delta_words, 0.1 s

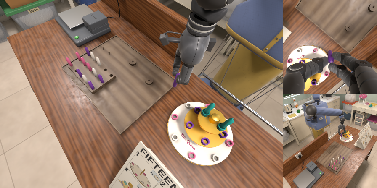R 129 381 294, -1 100 2, 17 -2 99, 2, tips 0 -14 177, 15 15 179, -15 7 176. Camera 594, 0 86 50, 100 0 0

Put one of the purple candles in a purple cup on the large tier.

R right 47 up 5 near 23 ccw 5 tipright 1 close 2t500506498i500492497m500500500
